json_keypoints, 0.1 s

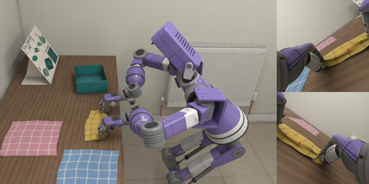R 561 -117 26, 42 1 -91, 91 -1 42, 0, tips 16 39 124, 22 51 126, 4 49 125, -12 48 122. L 561 78 26, 42 0 -91, -91 0 -42, 0, tips 16 -44 122, 17 -58 126, 5 -53 124, -13 -49 121. Base. Camera 551 1277 1051, -11 -84 -54, -99 10 6
{"right": {"points": [510.3, -117.7, 134.6, 552.2, -117.0, 21.7, 570.3, -117.1, 30.1], "thumb": [15.6, 38.9, 124.1], "index": [22.0, 51.1, 125.9], "middle": [3.9, 49.3, 125.2], "ring": [-12.2, 47.6, 122.1]}, "left": {"points": [510.7, 78.2, 135.1, 552.3, 77.6, 22.1, 570.5, 77.6, 30.5], "thumb": [15.5, -43.9, 121.7], "index": [17.4, -57.5, 126.0], "middle": [4.6, -53.1, 123.9], "ring": [-12.5, -49.1, 121.4]}, "base": [0.0, 0.0, 0.000]}

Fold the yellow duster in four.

{"right": {"points": [505.5, -117.7, 133.4, 547.0, -117.0, 20.3, 565.1, -117.1, 28.7], "thumb": [19.3, 70.3, 108.9], "index": [18.7, 29.9, 115.8], "middle": [4.8, 40.4, 120.5], "ring": [-12.2, 47.5, 122.1]}, "left": {"points": [506.7, 78.0, 133.8, 548.1, 77.5, 20.7, 566.3, 77.5, 29.1], "thumb": [18.9, -66.8, 109.7], "index": [19.9, -36.2, 116.6], "middle": [4.8, -46.7, 120.9], "ring": [-12.5, -49.9, 121.3]}, "base": [0.0, -0.1, 0.000]}
